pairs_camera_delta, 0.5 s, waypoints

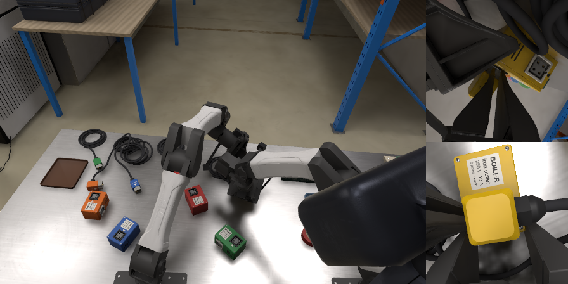R 137 125 1034, 17 30 94, 93 26 -26, 55. L 117 87 1023, 81 58 10, 14 -35 93, 7. Camera 817, 2 -73 -68

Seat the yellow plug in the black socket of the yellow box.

R: position x=+0 y=+0 z=+0 grip=-10 | L: position x=+1 y=+0 z=-1 rotation rx=-0.5 ry=+0.3 rz=-0.2 grip=+1
